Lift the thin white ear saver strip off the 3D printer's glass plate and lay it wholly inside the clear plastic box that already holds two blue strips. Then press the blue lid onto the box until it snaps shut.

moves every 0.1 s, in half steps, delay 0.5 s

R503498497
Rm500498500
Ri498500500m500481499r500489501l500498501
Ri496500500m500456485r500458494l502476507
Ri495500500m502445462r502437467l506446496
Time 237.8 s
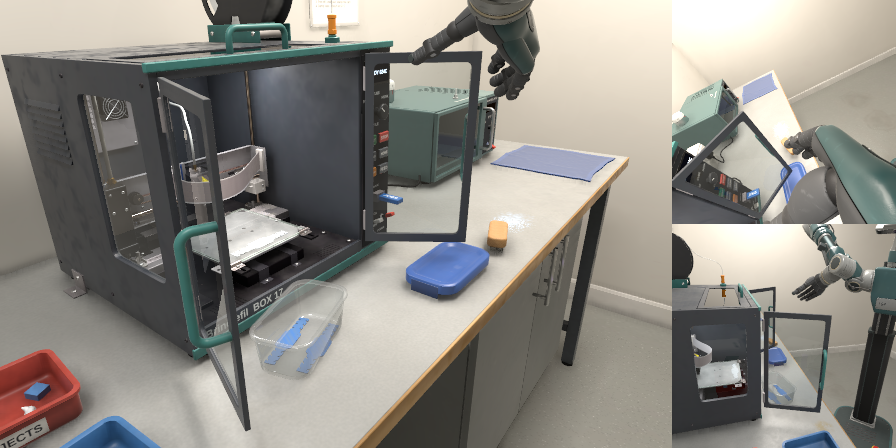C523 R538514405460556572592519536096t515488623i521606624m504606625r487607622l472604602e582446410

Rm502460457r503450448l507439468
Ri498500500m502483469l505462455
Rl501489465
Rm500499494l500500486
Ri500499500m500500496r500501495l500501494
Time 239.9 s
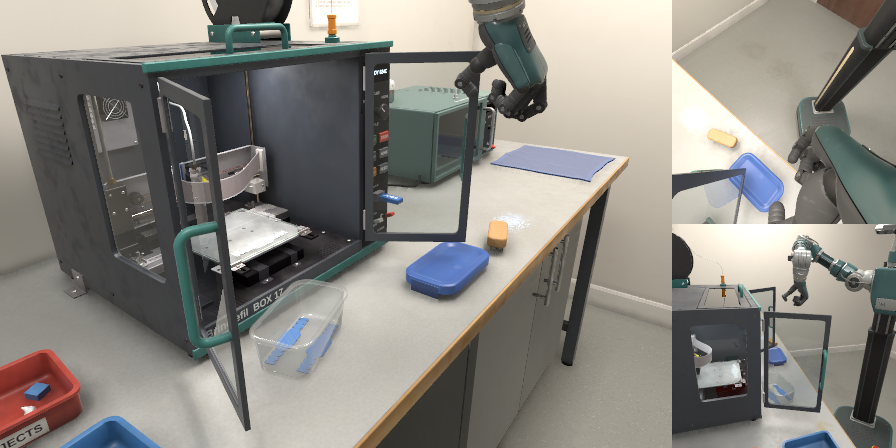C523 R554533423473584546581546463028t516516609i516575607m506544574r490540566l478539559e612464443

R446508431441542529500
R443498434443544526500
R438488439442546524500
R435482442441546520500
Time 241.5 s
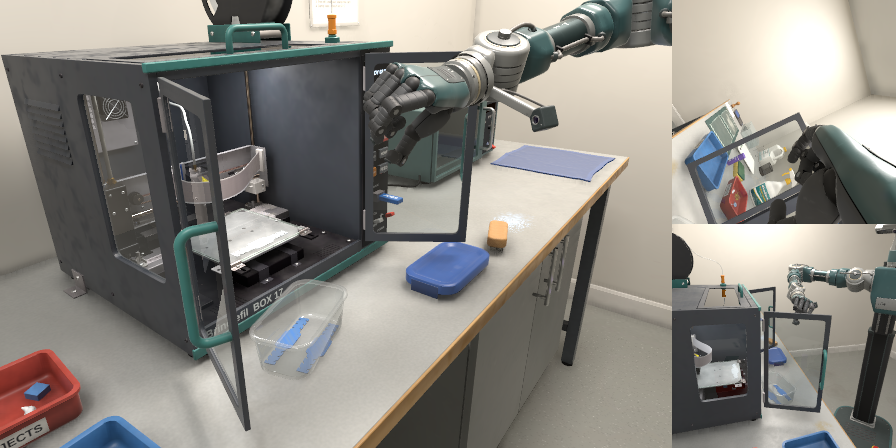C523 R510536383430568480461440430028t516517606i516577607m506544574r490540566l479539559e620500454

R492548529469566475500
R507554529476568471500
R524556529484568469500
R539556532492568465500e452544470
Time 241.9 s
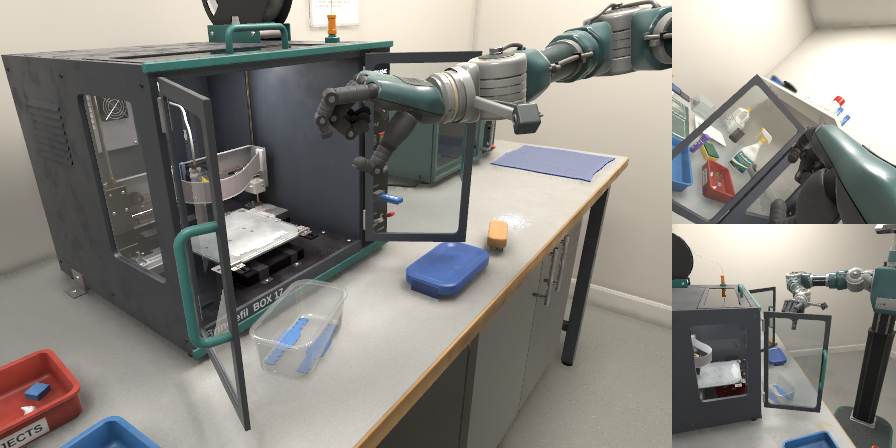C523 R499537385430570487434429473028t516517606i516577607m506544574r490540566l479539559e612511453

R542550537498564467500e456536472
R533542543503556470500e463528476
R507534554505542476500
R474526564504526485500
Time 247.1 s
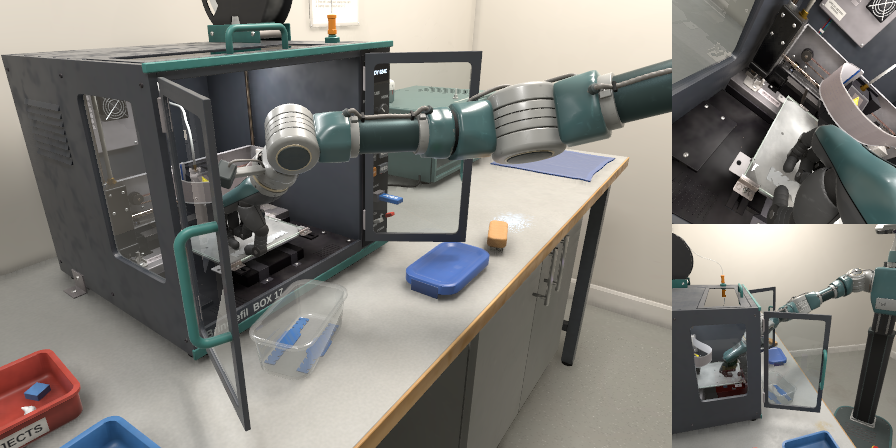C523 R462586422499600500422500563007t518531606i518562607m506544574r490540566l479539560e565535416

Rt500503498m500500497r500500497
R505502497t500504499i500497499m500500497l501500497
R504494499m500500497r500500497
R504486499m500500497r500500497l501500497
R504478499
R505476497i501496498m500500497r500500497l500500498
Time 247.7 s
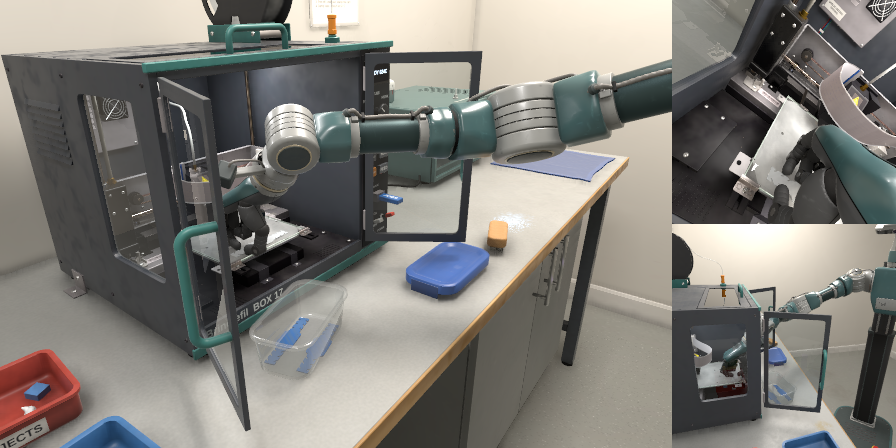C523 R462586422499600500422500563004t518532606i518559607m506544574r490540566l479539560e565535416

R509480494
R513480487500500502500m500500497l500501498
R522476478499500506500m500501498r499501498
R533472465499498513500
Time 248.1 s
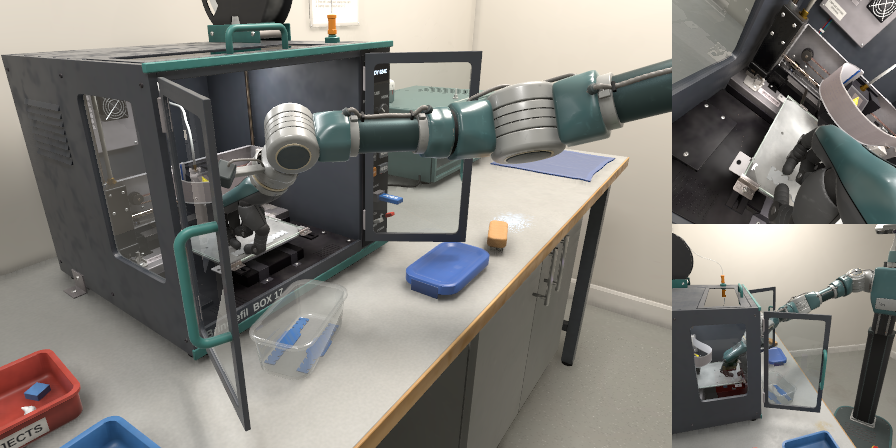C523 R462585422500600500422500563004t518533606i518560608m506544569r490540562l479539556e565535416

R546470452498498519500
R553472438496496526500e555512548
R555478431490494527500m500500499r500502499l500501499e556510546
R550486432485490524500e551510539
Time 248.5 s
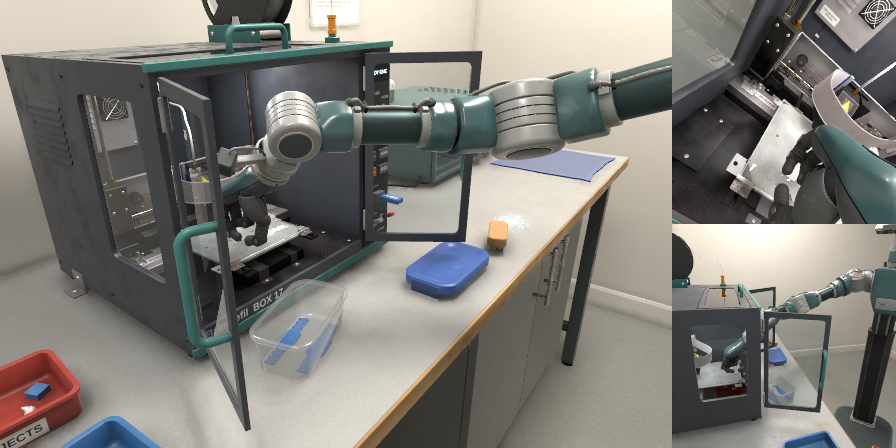C523 R463581421499600500422500563004t518533607i518559607m506544566r491540559l479540554e566534418

R540496437478486518500e544510530
R530502445474482510500
R525504451471478507500
R523506451468476506500
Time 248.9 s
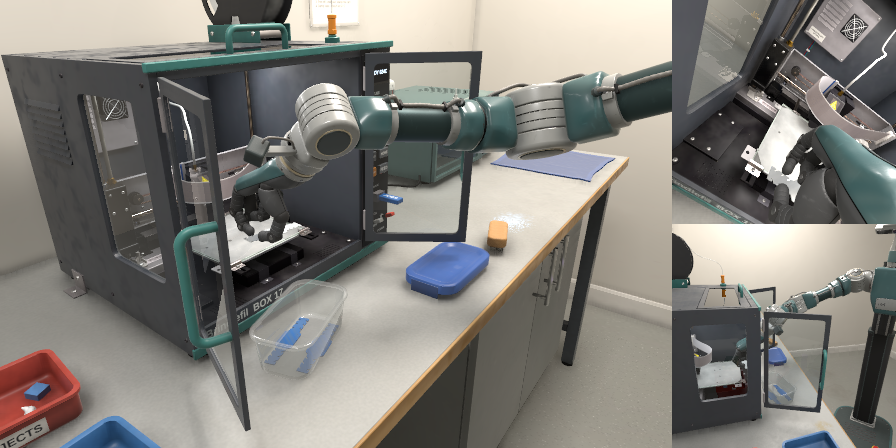C523 R470576412487599499422491562004t518533607i519559607m506545565r490541558l479541553e575536426

R523508451468474504500
R520506456470476503500
R517506461474480504500
R515504468478484503500
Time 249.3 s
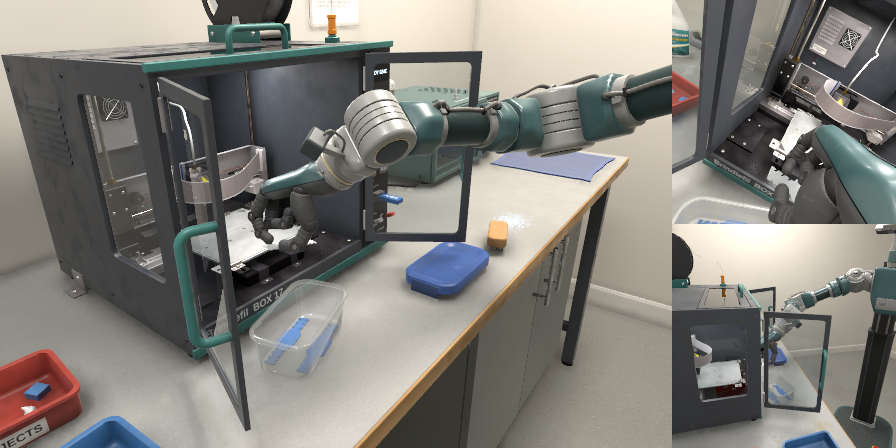C523 R478574399475595484419488557004t518533607i519559607m506545564r490542557l478542552e584538433

R511502477484490502500
R507500488492494502500
hold
hold
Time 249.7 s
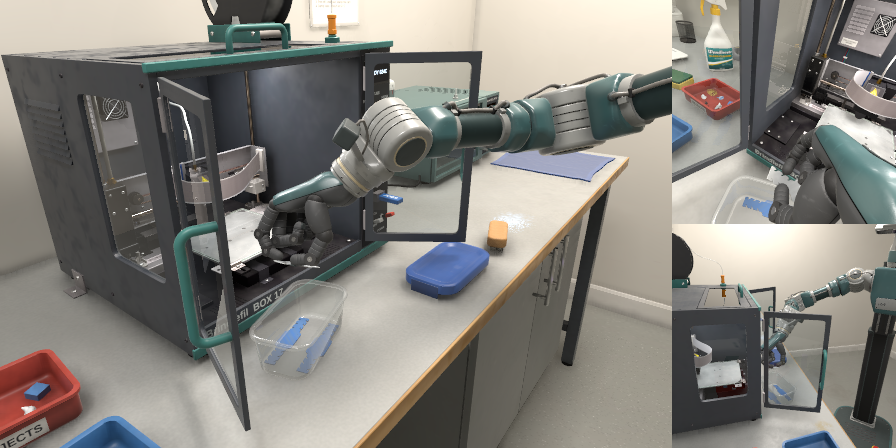C523 R482575389477589460410497544004t518533607i519559607m506545564r490542557l478542552e590538437

hold
R501514498500500500500
R501532498
R499554496
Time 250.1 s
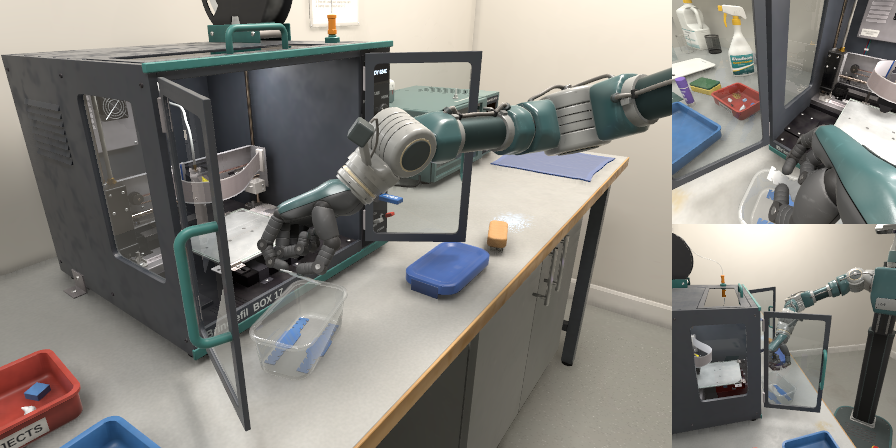C523 R484576384479583448407500537004t518533607i519559607m506545564r490542557l478542552e592539438

R498564499500502500500
R500562498
R500548498
R500528498
R501518498t500502499i500497499
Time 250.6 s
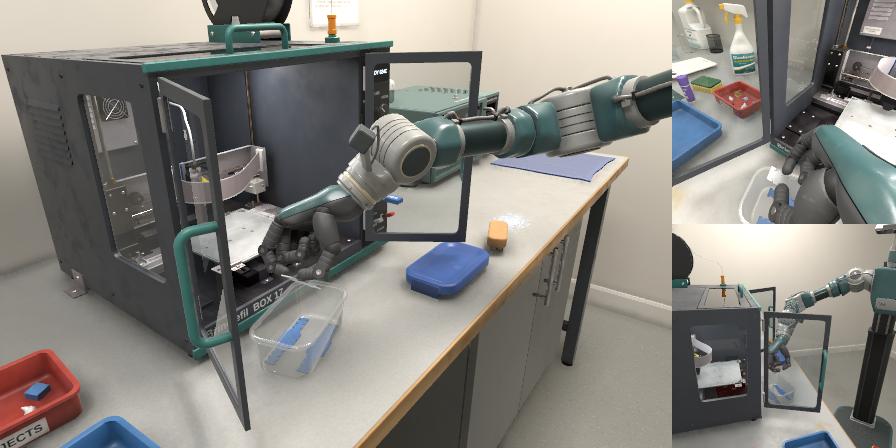C523 R485579384479583448407500537004t518533607i519559607m506545564r490542557l478542552e592540437

Rt500501500i500499500
R504502499t500499500i500501500
Rt500498500i500502500
Rt500497500i500503500
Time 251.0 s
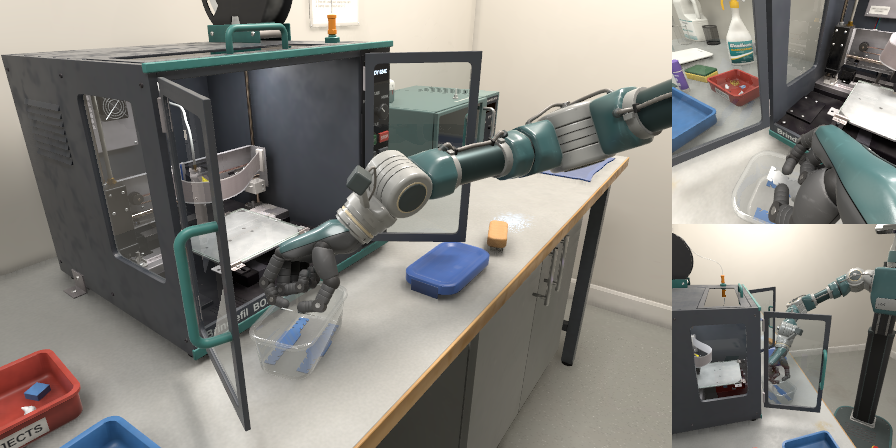C523 R484591384479583448407500537004t518533607i519559607m506545564r490542557l478542552e593545435

Rt500497501i500503500
Rt500496501i500503500
R501500498t500496500i500503500
hold
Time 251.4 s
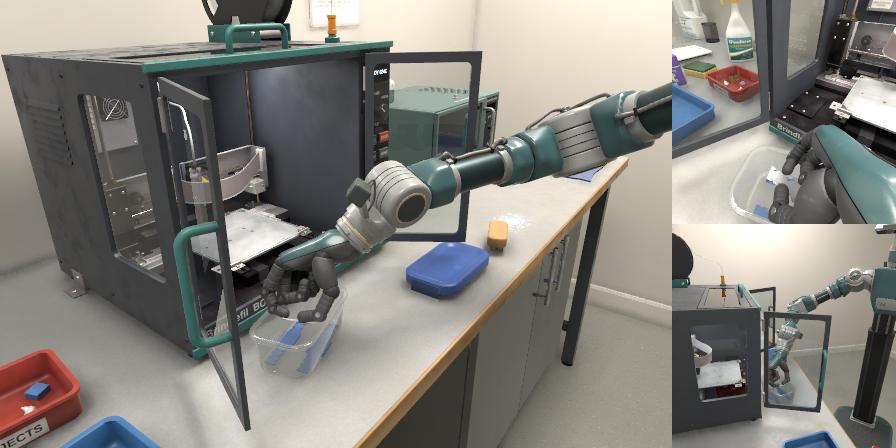C523 R484593384479583448407500538004t518532607i518560608m506545564r490542557l478542552e593546434

Rt499498500i500501500
hold
Rt499499500
Ri500499500
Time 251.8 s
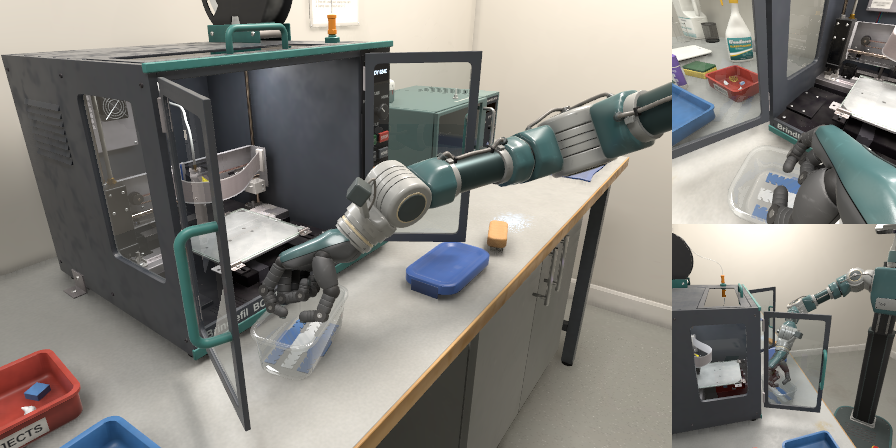C523 R484593384479583448407500538009t518530607i518563608m506545564r490542557l478542552e593546434

Ri499499500
R503496497t498493500i498507500m500499504r500500503l500499502e499492504
R503490497t496486501i497515500m500500506r500500504l501497503
R502478501502502501500t495485501m500500506r500499503l501498504
R503464505505502503500t499492500i499506500m500500506r500497504l501498503
R506454515511502503500t502499500i500502500r500498505l500500502
R510450524519502504500t501497507i499506508l500500502
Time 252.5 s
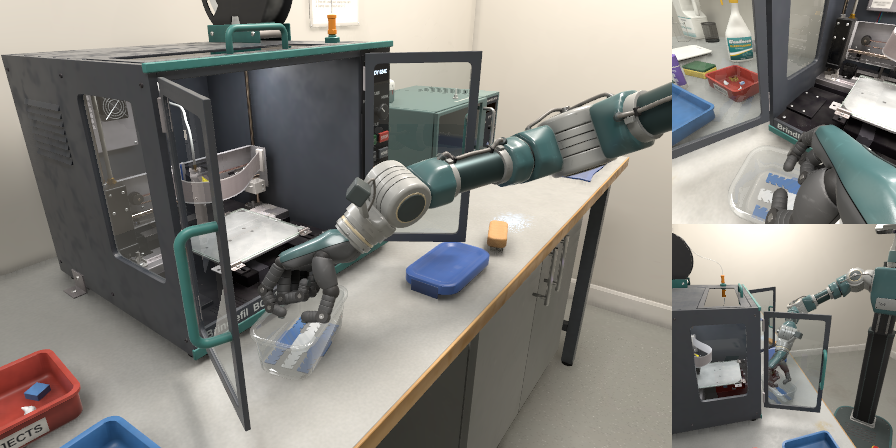C523 R484593384479583448407500538012t518527606i518564607m506544564r490542557l478541552e593546434

R512448532528502504500t500496508m500500501
R513448536532504507500i500504506l500500502
R514452540534504506500i500501502r500500501
R514454542534504506500
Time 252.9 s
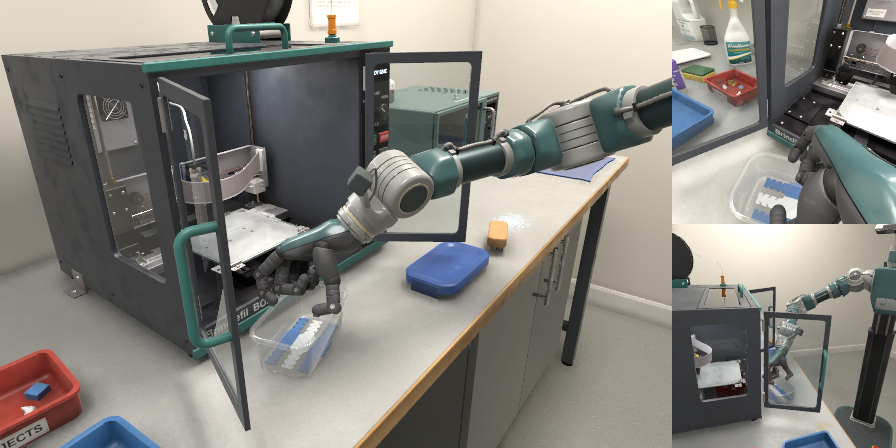C523 R484588385478584450408498538033t514513608i516578608m506544572r490540562l479538556e593544435

R514456540532504507500
R513460536531504507500
R510470526524504505500
R509478519517502502500
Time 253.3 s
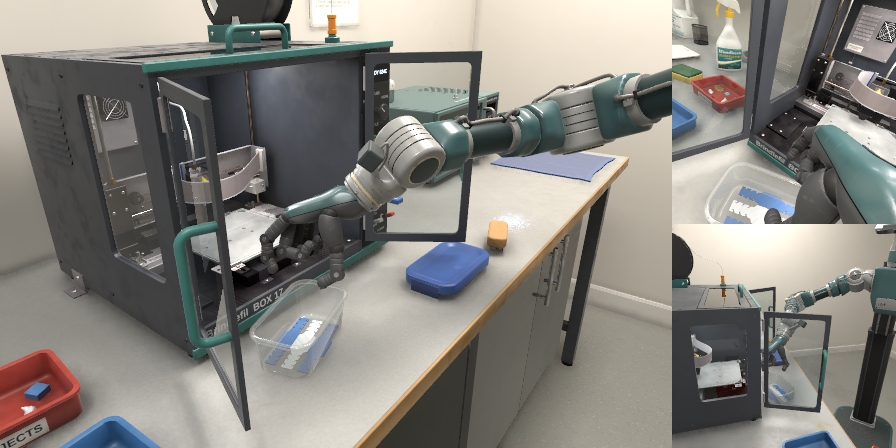C523 R486579393474591467409488539039t515509615i515584616m506544574r490540566l478539559e594539439

R504488509509500502500
hold
hold
hold
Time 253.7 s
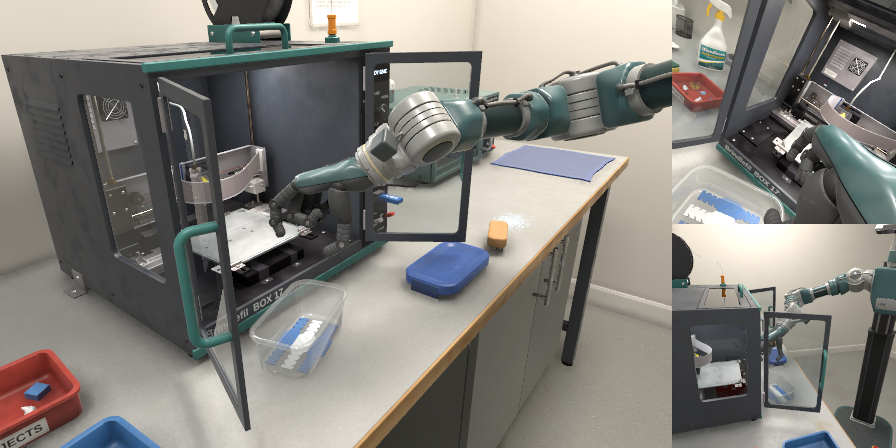C523 R488571402469594489411475537039t515509616i515584616m506544574r490540566l478539559e596534442

Rt500499500i500502500m500500501
Rt501489504i501514501m499504513r500500504l501500502
Rt501472503i503529498m498524534r498509529l501500515
Rt500461494i505538492m497564538r495544547l497521541
Rt500468488i505528490m499578519r496576537l490561539
Ri503516492m500557500r498575509l490583507
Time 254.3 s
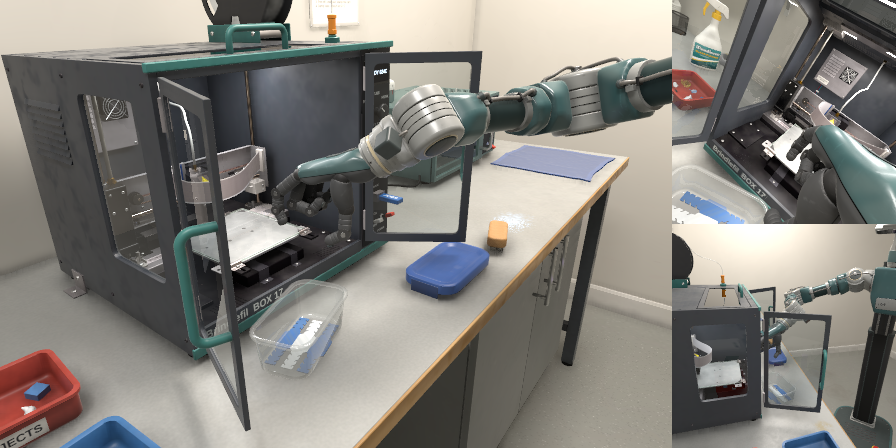C523 R488569404468595494411472536040t515509616i515584616m506544574r490540566l478539559e597532443

Rt500494494m501526494r502543493l492561486
Rt500498497m500510496r502517493l499528481
Rr501510495l501509491
R515502501500502498500t500504504i501495505m500495504r501499503l504494506
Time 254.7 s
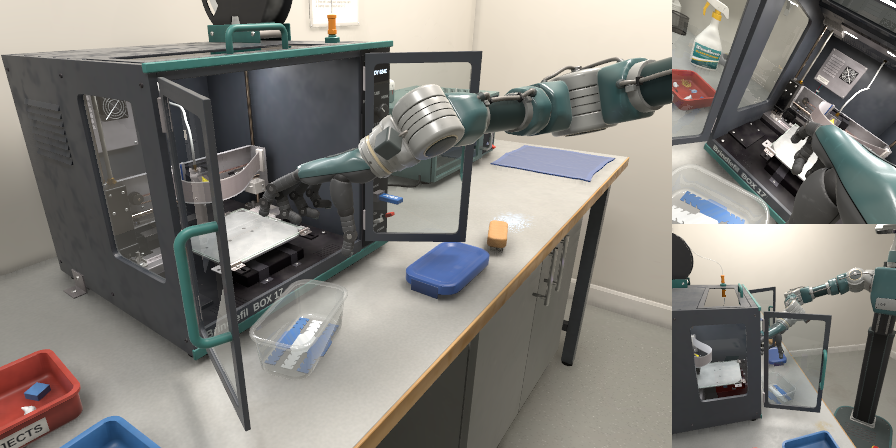C523 R488569404468595494411472536096t516475616i519620613m504586616r486564609l477547592e597532443

R532508505499506496500t500511509i501489509m500488510r500490509l503490510
R559518513500510492500i500489509m500488509l502489510
R582524517499512488500t500510507i500488509m500488509r500489508
R598532522498516484500i500491507m500495504r500494504l500497502
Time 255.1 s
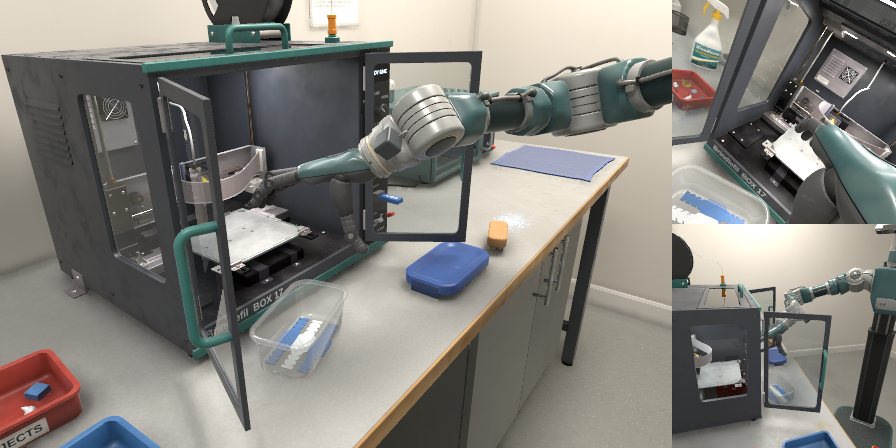C523 R488569404468595494411472536096t516464607i521629607m504629610r487625608l468622587e597532443

R602532523496516483500t500504503i500494504m500495503r500496502
R602534523496516483500t500504502i500496502r500498501l499501499
R602534523498516482500t500502501
R604534522498518484500t500501499i500495501m500497500
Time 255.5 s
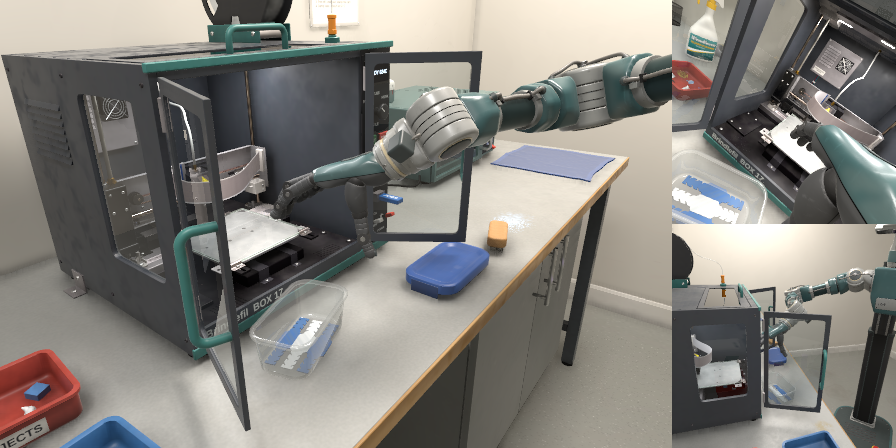C523 R496572406472596495412476541096t515474615i521619616m504618619r487618615l473611598e600531445

R602534523498518484500t500496498i500500499m499500500l499502499
R600534523496516484500t500501501i500502499m500501500
R593536521496512484500
R584540517498508490500i500501500l500502498
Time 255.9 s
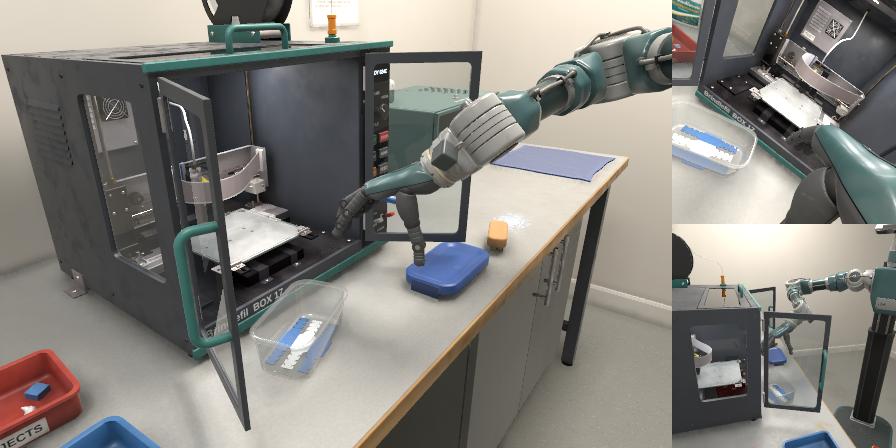C523 R517579411482598495415487551096t515481619i521611622m504612623r487612619l473606601e610520451

R571546514501504494500
R554546512t500501500l500502498
R537542508l500502499
R524534505500500500500
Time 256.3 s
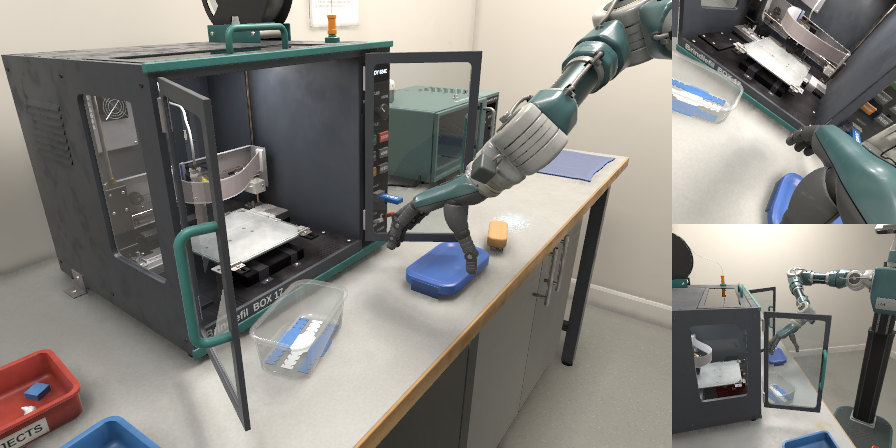C523 R537586416492600495421497561096t515480619i521611621m504611623r488612619l472608600e617506454

R510524500l499502498
R503512497
R501506498
hold
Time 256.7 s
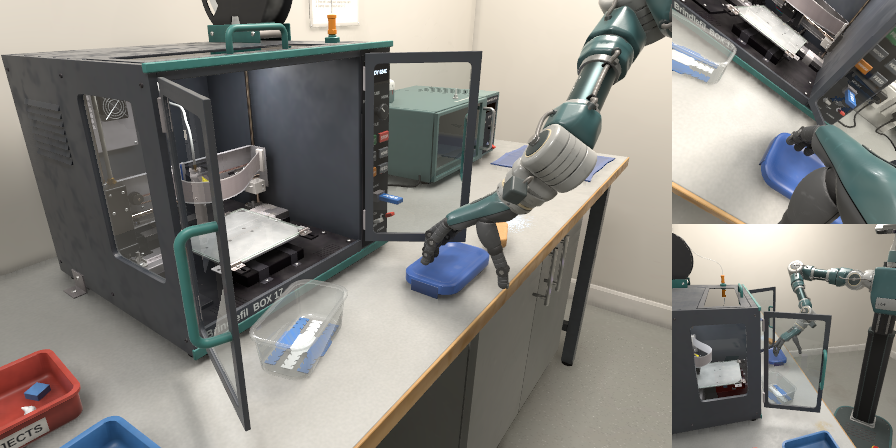C523 R550595419496600495422500563096t515483620i521611621m504612623r488612619l473607601e619498454

hold
R496504493m500499501
R490506486
R478506470
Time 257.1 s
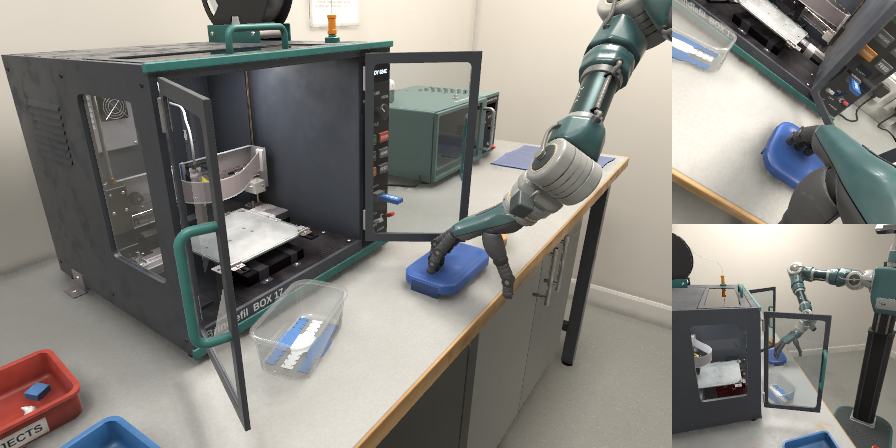C523 R552598419495600495422499563096t515483620i521611621m504612622r488612619l472608599e619499454

R467506458
R461504450m502497501
R459504448
R460504446m502495501e474570486
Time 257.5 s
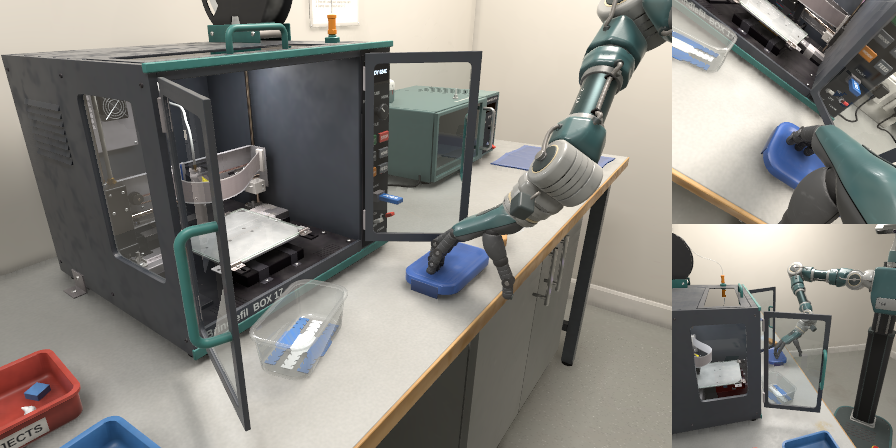C523 R552599419495600496422499563096t515483620i521611621m503612622r488612619l472609599e619500454

R460504446m502495502
R466504455m503495502
R477502466
R489490480m503495502
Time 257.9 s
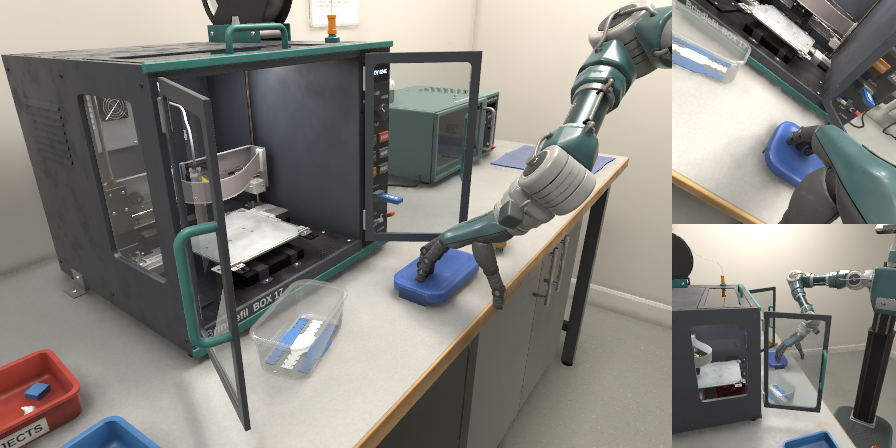C523 R545599412495600496423498563096t515483620i521611621m503614622r488612619l472609599e617511454

R497476495m502495502
R496466526498500499500m500497501
R492464560m498502499
R489474583m498503499
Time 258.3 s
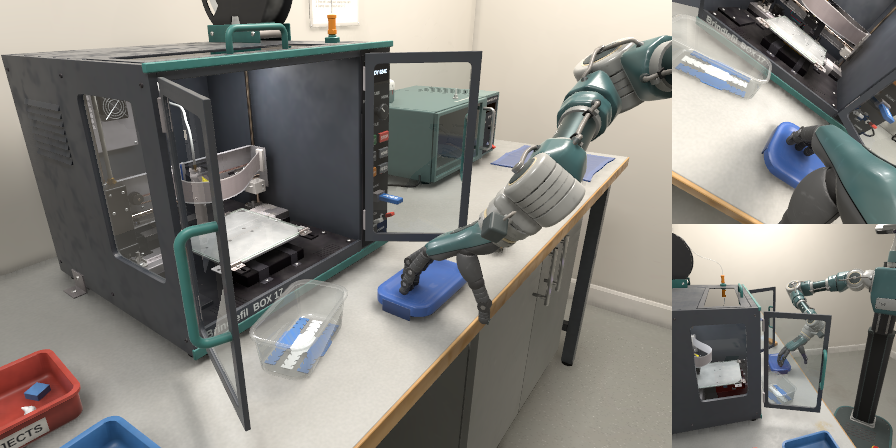C523 R538599403495600496423498563096t515483620i521611621m504613622r488612619l472609599e612524450

R490486585m499503499
R491492566
R496494542
R498496519
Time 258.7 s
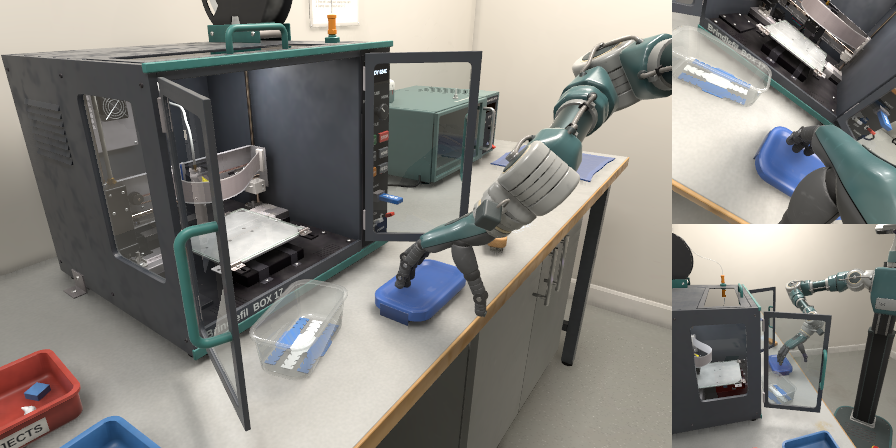C523 R536594405495600495422500563096t515483620i521611621m506608624r488612619l472609599e611523450

hold
hold
hold
R501508494
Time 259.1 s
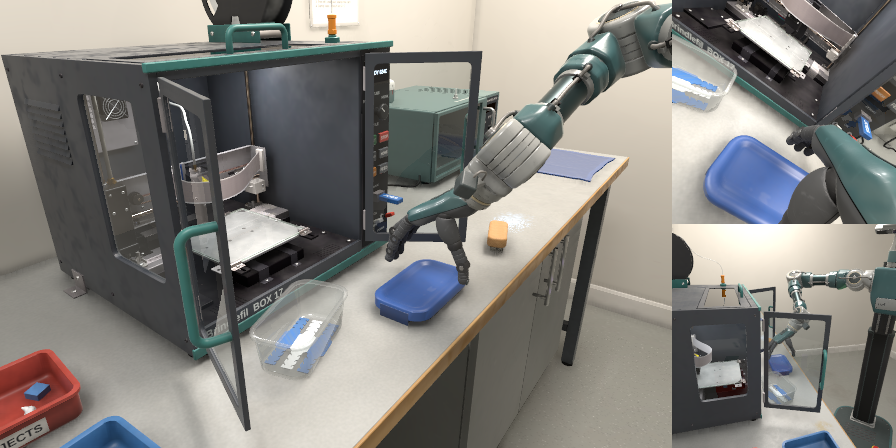C523 R534592420496600494422500563096t515483620i521611621m504611623r488612619l472609599e616510453

R500522492
R501538494
R500544498
R501538498
R501526498
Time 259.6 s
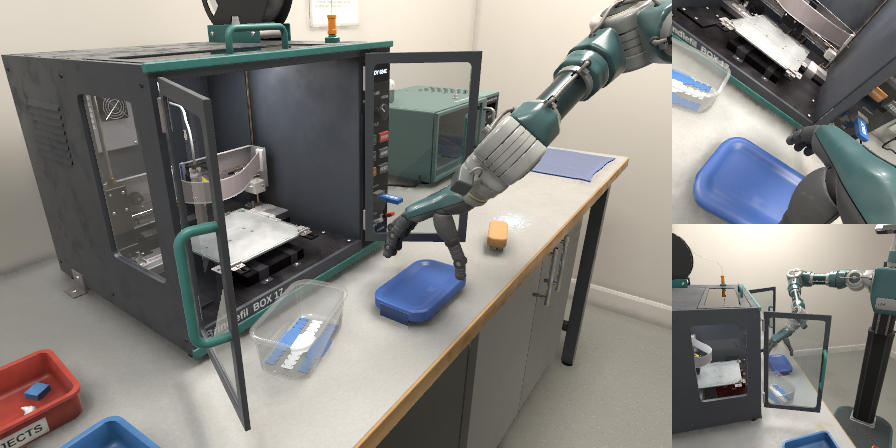C523 R534592422496600495422500563096t515483620i521611621m504611623r488612619l472609599e616508454

hold
hold
R502498500
Rt500504503i500495503m500494503r500494503l500494504
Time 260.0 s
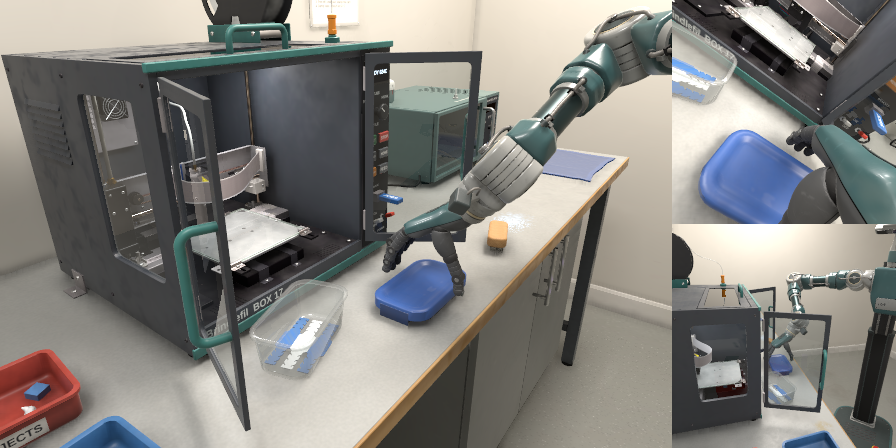C523 R533599421496600494422500563096t515483620i521611621m504611623r488612619l472609599e615513453

Rt500510504i500490504m500489502r500488503l500490507
Rt500511504i500487504m500488502r500488502l501491506
Rt500510502i500489502m500489501r500489500
Rt500497499i500498501m500499501r500501500
Rt500509502i500495501m500498500r500499500l500497501
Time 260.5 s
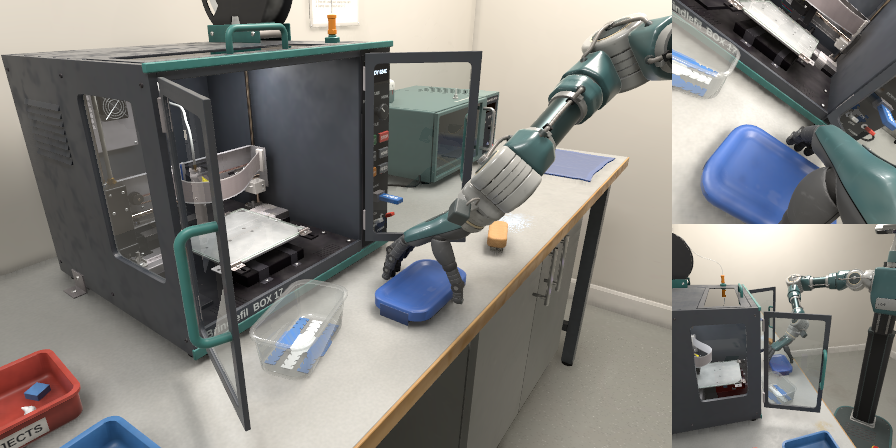C523 R533602421496600494422500563096t515483620i521611621m504611623r488612619l472609599e615516453

Rt500522504i500490502m500496500r500498500
Rt500532504i499484502m500493500r500496501
R501494498t500529503r500496501
R501486498t500533504i500481501m500488500r500495501l500496502
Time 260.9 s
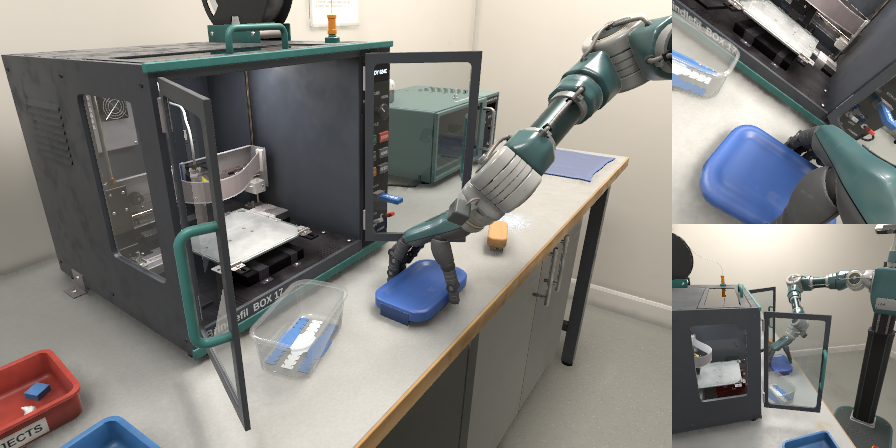C523 R533602421496600494422500563096t516489623i521600625m504599625r487599621l472599605e615515453

R497472497i500480501r500496500
R490456494499498502500
R477440489495494503500t499533504i500482502
R466428486493490504500
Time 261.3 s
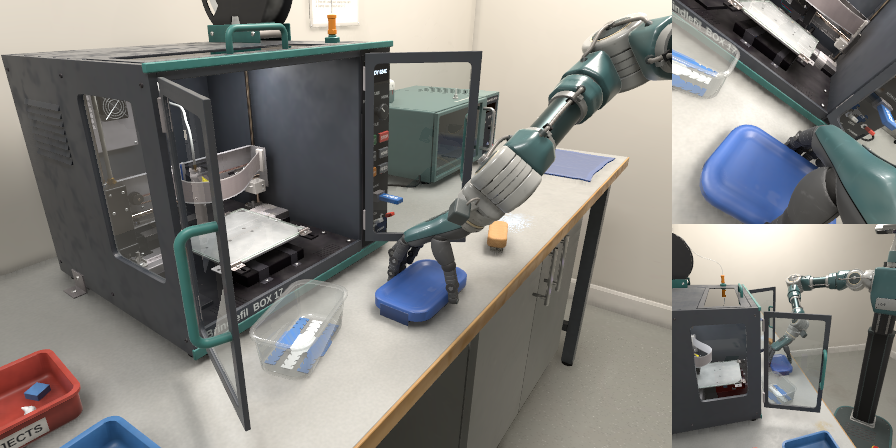C523 R533601421496600494422500563094t516491624i521600625m504600625r487600622l472597606e615515453

R452426481491486506500
R443434477489484507500
R432450473489484507500
R423466471489484507500t498533504r501495501l500499500
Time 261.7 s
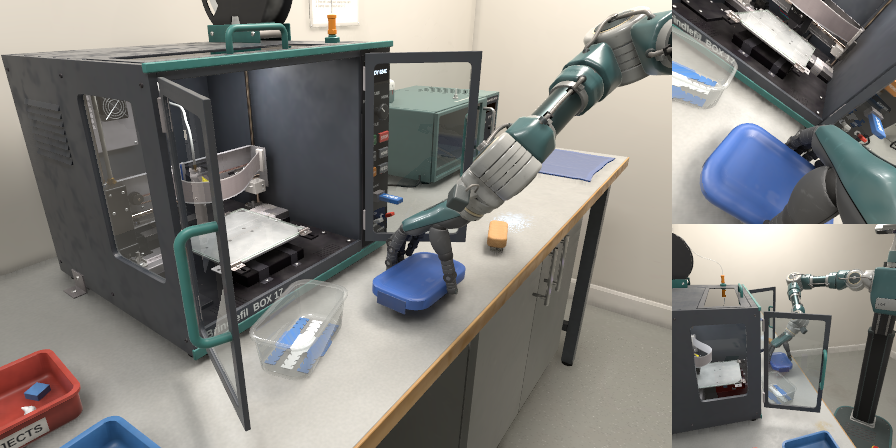C523 R532595421495600494422500563094t516490624i521599625m504599625r487599622l472594607e615513453

R416480469487484507500
R412490468487484507500
R414498467489484507500
R423500469492486508500e450546471
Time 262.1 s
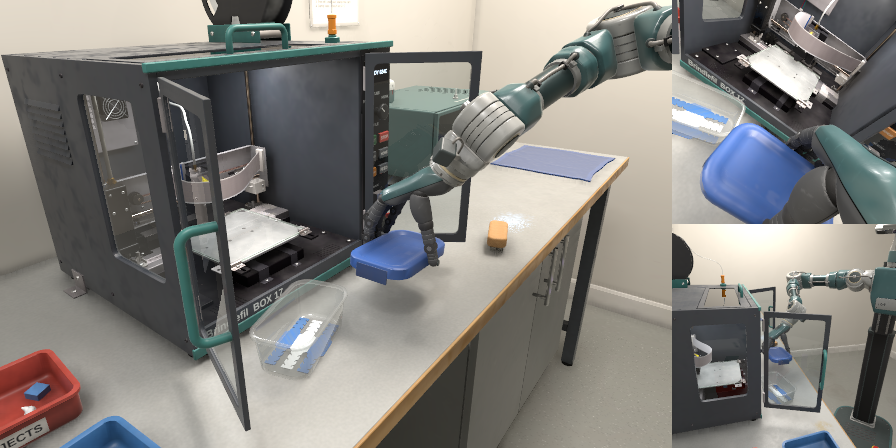C523 R521582417492599486416501555094t516490624i521599625m504599625r487599621l472594608e615511453

R441498475492488508500
R461498485495492505500
R479498491
hold
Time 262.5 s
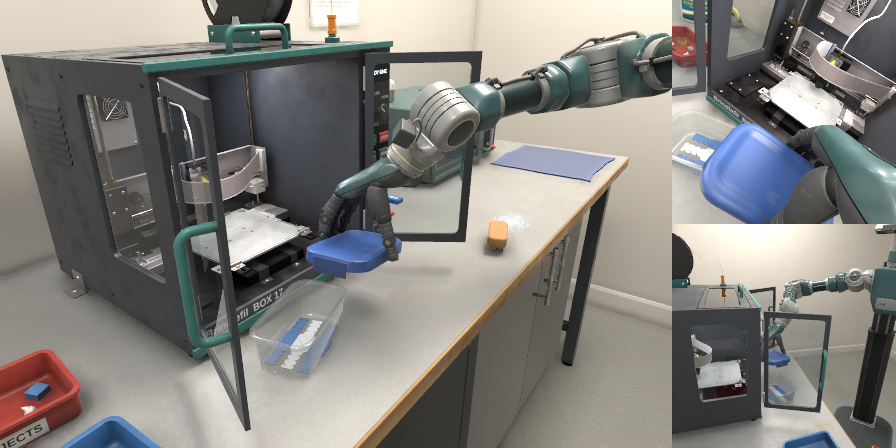C523 R504578410490597477411502545094t515490624i521599625m504599625r488599622l472593607e607522449

hold
hold
R498500484
R492502465502498500500
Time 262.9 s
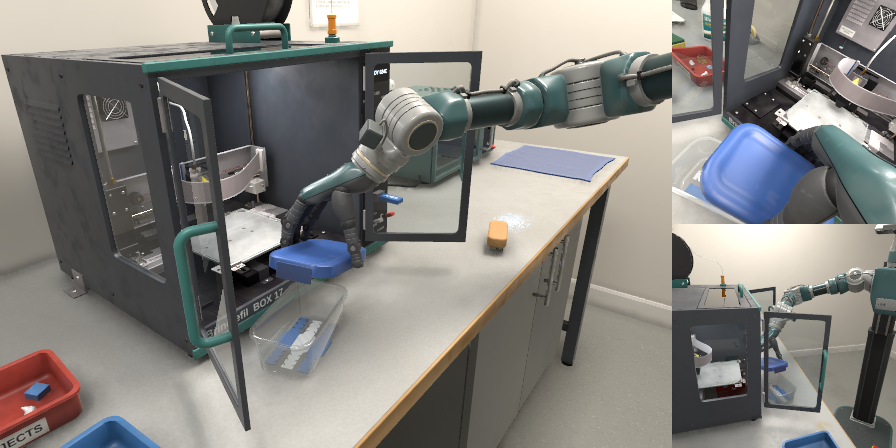C523 R492578406489595472407500538094t515490624i521599625m504599625r488599622l472593607e598530444

R483506445501496498500
R481510439503496495500
R483516448
R492520467t500533504i500481502r500496501l500501500
R499522486
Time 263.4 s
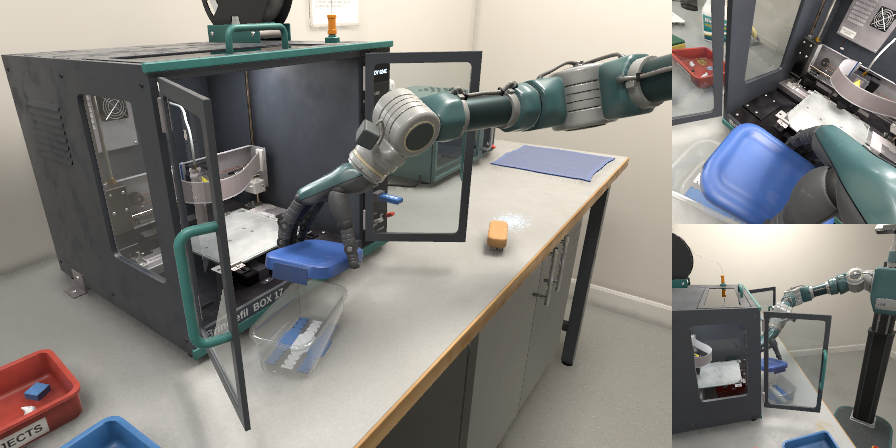C523 R492578405488595472407500538094t515490624i521599625m504599625r488600622l472593607e597531443

R501520494
R500514492
R497506486
R496500483
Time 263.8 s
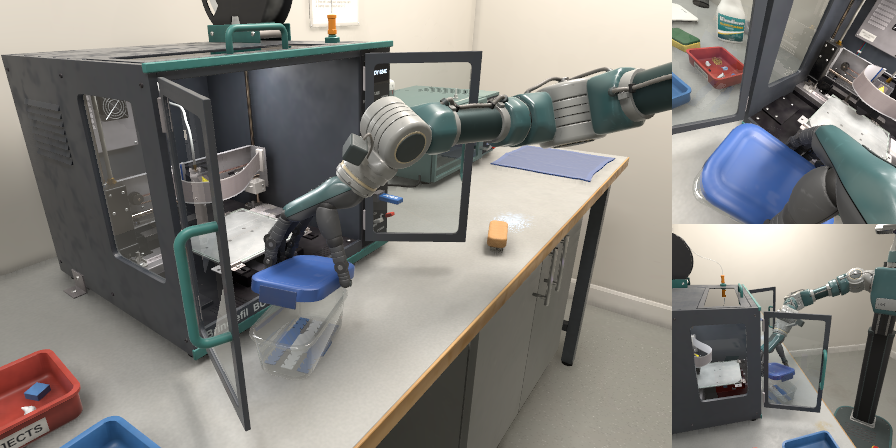C523 R488581394491596473407502536094t515490624i521599625m504599625r488599622l472593607e590536438

R496498484502500500500
R497506486511500495500
R497512488519500493500
R497518488524500490500
